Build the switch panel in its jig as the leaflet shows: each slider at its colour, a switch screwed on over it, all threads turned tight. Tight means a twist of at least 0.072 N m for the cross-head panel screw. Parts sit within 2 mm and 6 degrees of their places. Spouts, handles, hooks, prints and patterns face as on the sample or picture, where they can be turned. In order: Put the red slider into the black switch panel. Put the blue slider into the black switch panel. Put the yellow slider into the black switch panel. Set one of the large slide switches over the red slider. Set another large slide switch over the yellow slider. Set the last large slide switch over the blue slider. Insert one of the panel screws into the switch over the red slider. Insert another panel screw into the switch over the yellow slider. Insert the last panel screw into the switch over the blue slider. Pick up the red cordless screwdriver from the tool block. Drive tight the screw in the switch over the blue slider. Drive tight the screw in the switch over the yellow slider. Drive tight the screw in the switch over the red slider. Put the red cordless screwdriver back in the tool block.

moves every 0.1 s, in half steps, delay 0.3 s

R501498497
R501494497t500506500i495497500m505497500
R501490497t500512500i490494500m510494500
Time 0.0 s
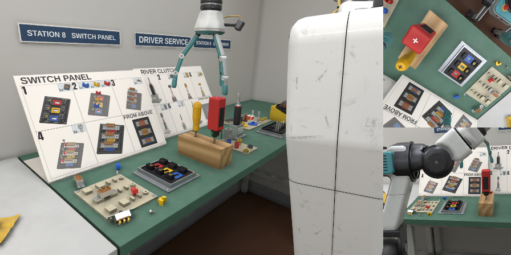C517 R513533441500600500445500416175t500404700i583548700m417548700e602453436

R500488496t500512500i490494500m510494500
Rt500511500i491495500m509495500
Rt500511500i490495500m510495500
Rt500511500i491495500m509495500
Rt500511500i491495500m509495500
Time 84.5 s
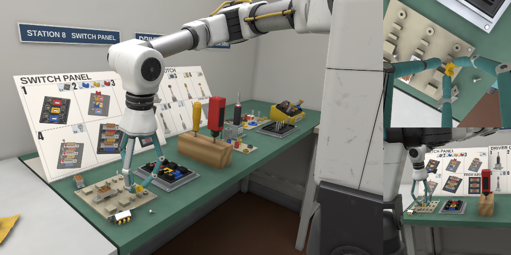C517 R470588391494600505575508435023t500483699i516509700m484509700e533488448

hold
R501498497500500500500
hold
Ri496499498
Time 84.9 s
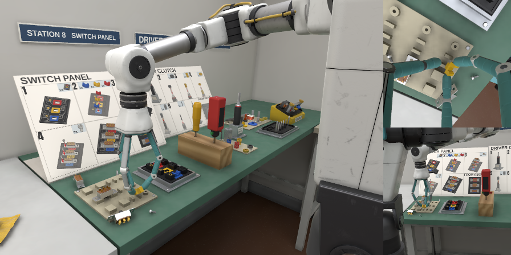C517 R470589391500600500575500434023t500483699i516509700m484509700e533490448

hold
R500502496
R500510496m504500499
R499514498
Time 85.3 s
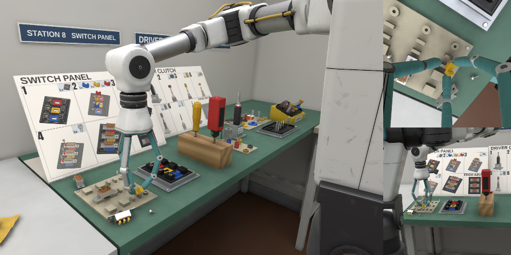C517 R470589391500600500575500434023t500483699i516509699m484509700e533489448

R496514501
R491510505m504500498
R489508506
R488506509i496500500
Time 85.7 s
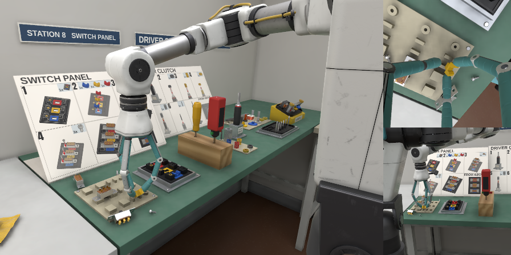C517 R470591391500600500575500434023t500483699i516509699m484509700e533490447

R488506509
R490504508
Ri495499499m504500500
hold
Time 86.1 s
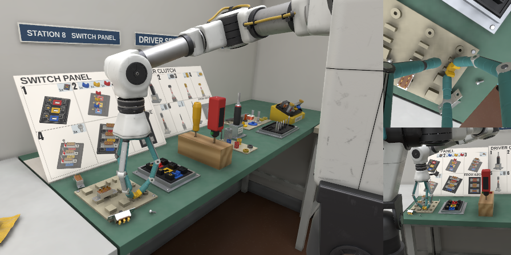C517 R468593392500600500575500434023t500483699i516509699m484509699e532491447

hold
Rm505499499
hold
Rt500497500i497501499m502501499
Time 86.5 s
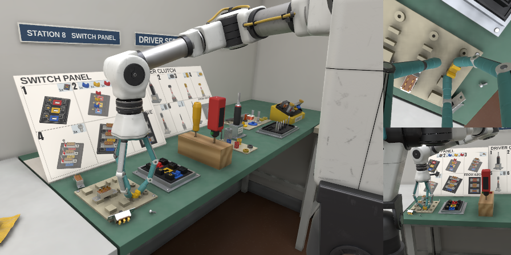C517 R467594393500600500575500434023t500483699i516509700m484509699e532492447

Rt500494500i501503499m499503500
Rm498503500
Ri502502499m498502500
Ri502501500m498501500
Ri503500500m498500500
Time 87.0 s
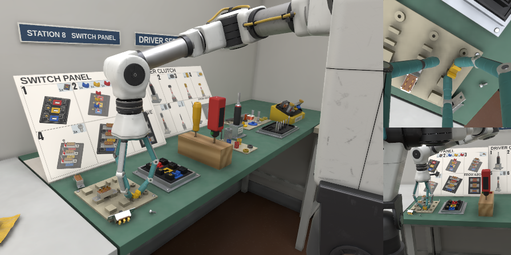C517 R467594393500600500575500434029t500478699i517511699m483511699e532492447

Ri502499501
Rm499499500
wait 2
R500486496
R500476496500498500500t500503500i497498500m502499500
R501462497499492503500t500503499i496498499m503498499
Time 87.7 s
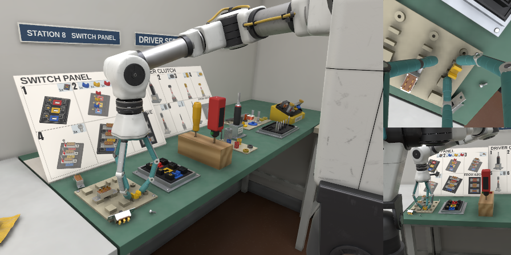C517 R467594393500600500575500434034t500477699i520511700m480512699e532492447

R504458499497482503500t500504499i494497498m506497498
R504468499494462507500t500499500i499500500m500500501
R506480498491444510500t500503499i496498499m503498499
R506492498490432514500t500500501i501501501m499500501
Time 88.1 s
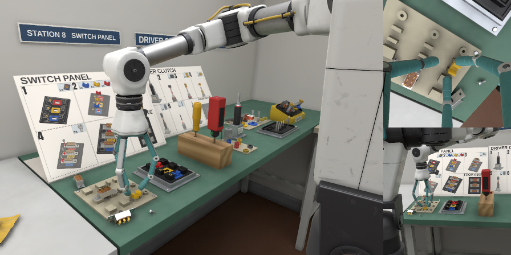C517 R467591393500600500576500435029t500479699i518510699m482511699e533490447

R508496499491426516500t500502500i498498499m503498499e548504520
R508498499492426520500t500502499i497498499m504498499e550504520
R508500499494424519500t500500501i502501501m499501501
R508500499495426521500t500499501
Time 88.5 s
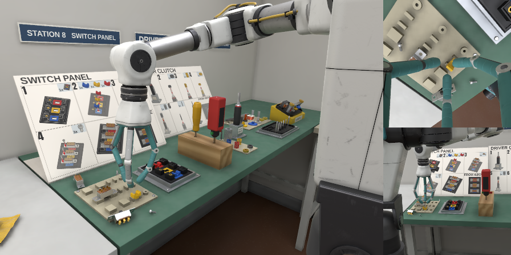C517 R468587393495600494591502459022t500481699i514508698m485509698e538490450

R507500497496426523500
R507498497496426525500
R508498499499426526500
R508498499500426528500
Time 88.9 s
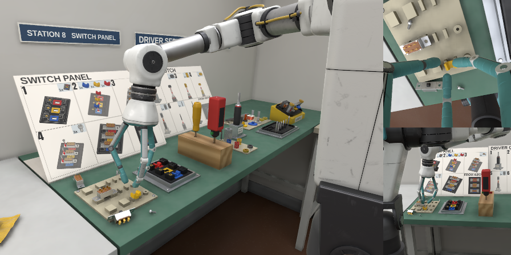C517 R469587393488598487599512501024t500481700i515509699m484509699e545490453

R507500497502430529500e551512511
R506500498502436527500e546512508
R506500498503446525500
R503504497502462516500
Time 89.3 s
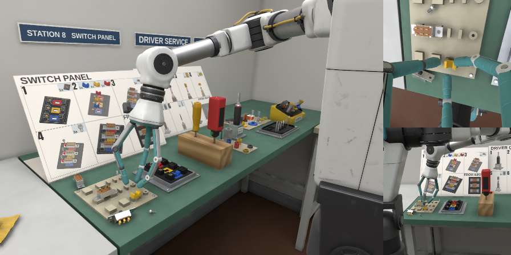C517 R469586392482596478587526542025t500481700i516509700m484510700e554493455

R503508497502478510500
R501506497
R501502497501496502500
hold
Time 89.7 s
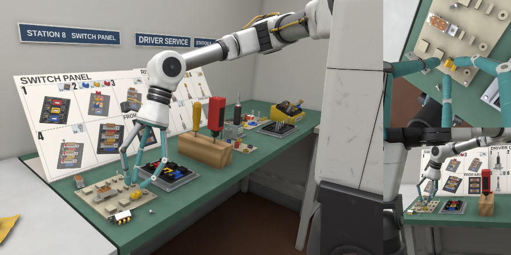C517 R470587392476593472564536567025t500481700i516509700m484510700e560495457

hold
hold
R502504495
R502510495
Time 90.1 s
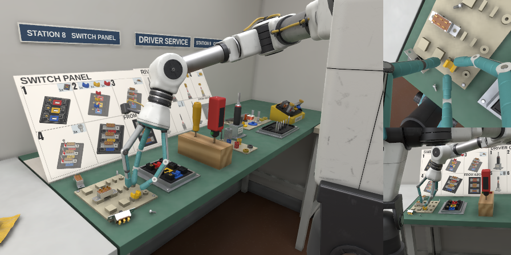C517 R470588392475593472560538570025t500481700i516509700m484510700e561496457

R504516494
R502520495
R502520495
R500516496
R499510498
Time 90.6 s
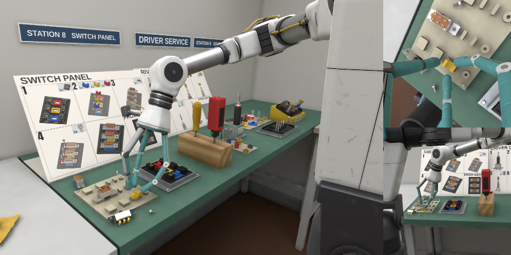C517 R470590392476593472560537570025t500481700i516509700m484510700e560496457

hold
R501500497
hold
hold
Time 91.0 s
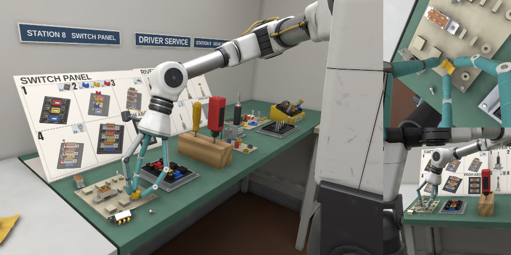C517 R470593391476593471560538570025t500481700i516509700m484510700e560498456

Rt500505500i496498500m504497500
Rt500504499i495497499m505497499
Rt500501500i498499500m502499500
Rt500502499i498499499m503499499
Rt500503500i496498499m504498499
hold
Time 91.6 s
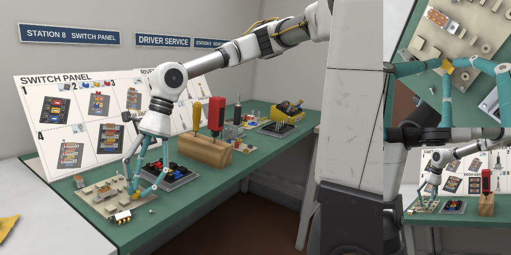C517 R471593391476593472560538570018t500485699i513508699m487507700e560498456

hold
Ri497499499
hold
hold
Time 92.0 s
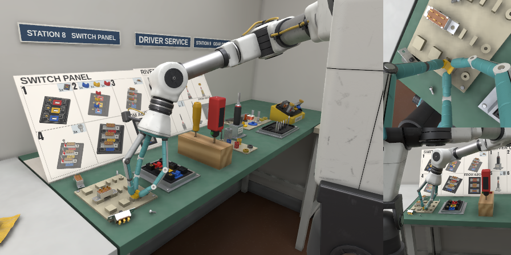C517 R470593391476593472560538570014t500487699i512506699m488506699e560498456

R501488497
R501478497
R500460500
R503450501
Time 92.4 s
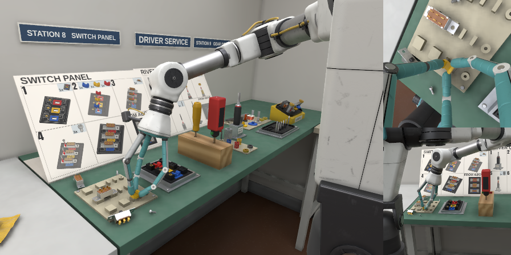C517 R471593391476593472560538570014t500487699i512506699m488506699e560498456

R507450514i498500499e526474507
R518458530m502500499
R529470562
R542480589m503499499
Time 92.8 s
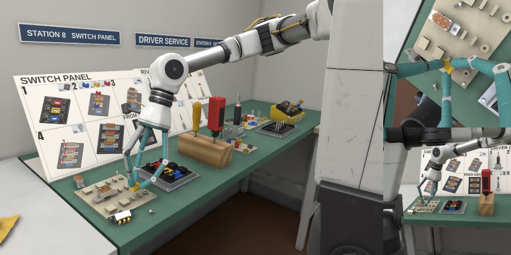C517 R471587392475593472560538570014t500488699i512506699m488506699e561496457

R552486611i497499499
R557488619
R555490614
R549496603e575492495
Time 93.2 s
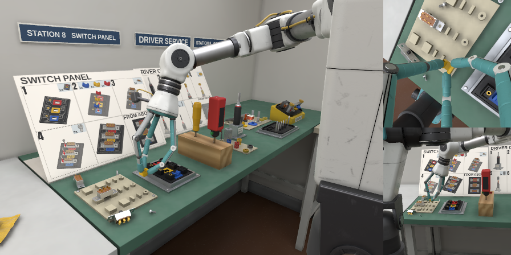C517 R475582403475593472560537570014t500488699i512506699m488506699e570493458

R536512574
R521528545502502499500
R510536520
R502532506
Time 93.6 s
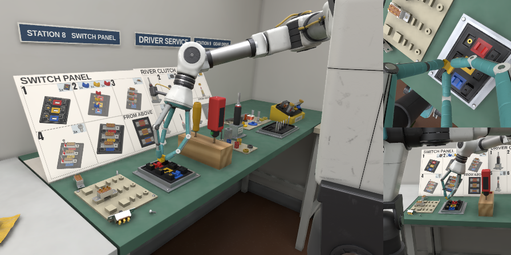C517 R484581423475593471560538570014t500488699i512506699m488506699e586492458

R502520499
hold
hold
hold
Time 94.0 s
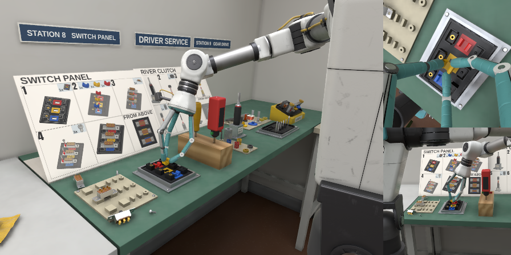C517 R486587427476593472561537570014t500488699i512506699m488506699e588493458

R499504498499500503500
R499508498497500503500
R502514499495498504500
R501514497495498504500
R501516497
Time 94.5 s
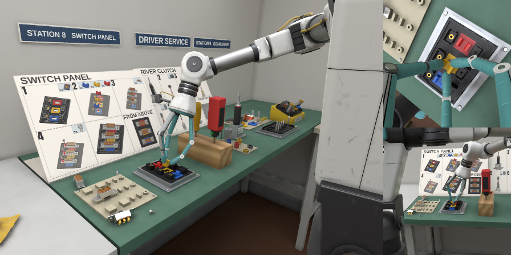C517 R486588427475593472561537570014t500488699i512506699m488506699e588493458

R501512497
R501508497
hold
hold
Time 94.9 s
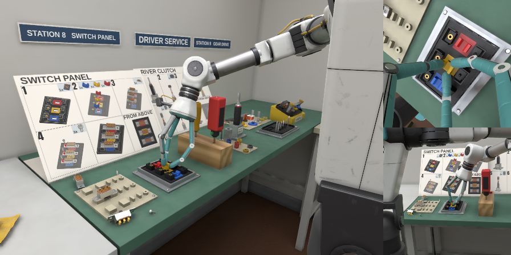C517 R486590427474591469559541569014t500488699i512506699m488506699e589495458

hold
hold
Rt500499500i498500500m501500500
Rt500497500i501502500m499502500
Rt500495501i503503501m497503501
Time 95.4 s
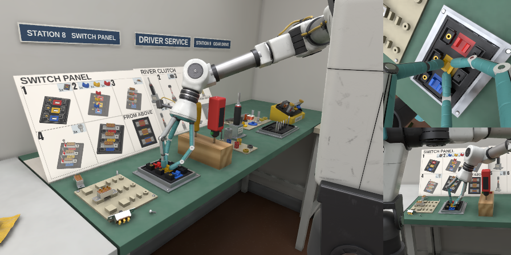C517 R486592427473591469559541569014t500488699i512506699m488506699e589495458

hold
Rt500498500
hold
hold
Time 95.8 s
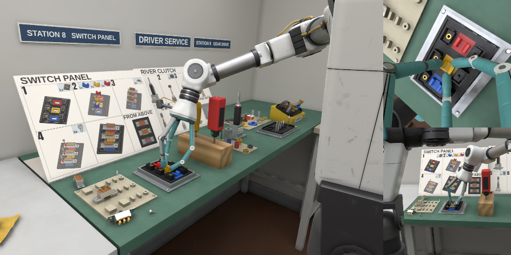C517 R486592427473591469559541569018t500485699i514508699m487508699e589495458

hold
R501486497
R499474496t500497500i503501500m497502500
R498454494503498501500t500494500i505503500m494503500
R491440488505492502500
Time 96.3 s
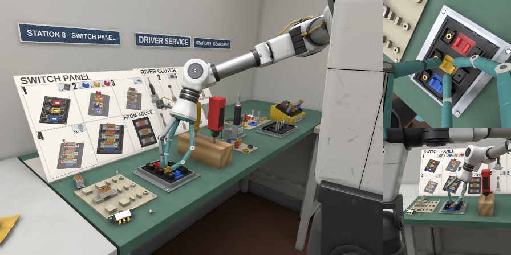C517 R486592427473591469559541569022t500483699i515509700m485508700e589495458

R475446473514474503500
R460462455521454505500e441484507
R445478444527440505500
R438488438529432504500
